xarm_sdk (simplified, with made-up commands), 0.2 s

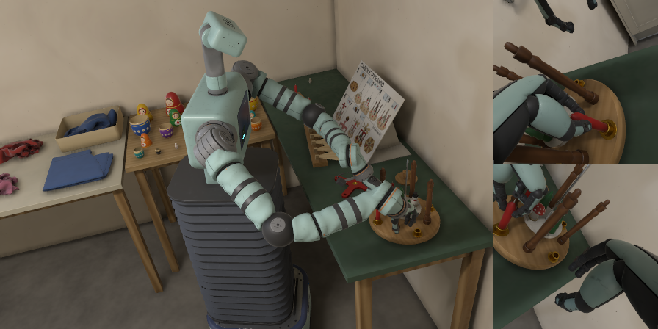R 574 -274 942, 0 0 -100, 72 70 0, 35, tips 12 15 104, 18 63 106, 4 63 105. L 518 -131 892, 3 0 -100, -90 43 -3, 3, tips 13 -27 104, 13 -48 106, 5 -38 53. Base. Camera 417 -1263 1897, -22 79 -57, 97 16 -16
right.set_servo_cartesian([573.6, -273.6, 942.1, -179.9, -0.3, 134.1])
right.set_gripper_position(374)
right.move_thumb(12.5, 15.0, 104.3)
right.move_index(18.3, 63.1, 105.7)
right.move_middle(3.8, 63.0, 105.1)
left.set_servo_cartesian([518.1, -130.9, 892.4, -178.4, 0.7, -115.7])
left.set_gripper_position(34)
left.move_thumb(12.6, -27.1, 104.4)
left.move_index(13.3, -47.6, 105.7)
left.move_middle(5.4, -38.1, 53.2)
base.move(0.0, 0.0, 0.0)

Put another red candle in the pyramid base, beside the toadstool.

right.set_servo_cartesian([573.9, -273.6, 942.0, -179.8, -0.2, 134.1])
right.set_gripper_position(370)
right.move_thumb(12.5, 15.1, 104.3)
right.move_index(18.2, 63.1, 105.6)
right.move_middle(3.8, 63.1, 105.0)
left.set_servo_cartesian([518.2, -130.7, 890.6, -178.4, 0.7, -115.6])
left.set_gripper_position(42)
left.move_thumb(13.7, -25.5, 104.4)
left.move_index(13.3, -48.8, 105.8)
left.move_middle(5.4, -37.7, 52.4)
base.move(0.0, 0.1, 0.0)
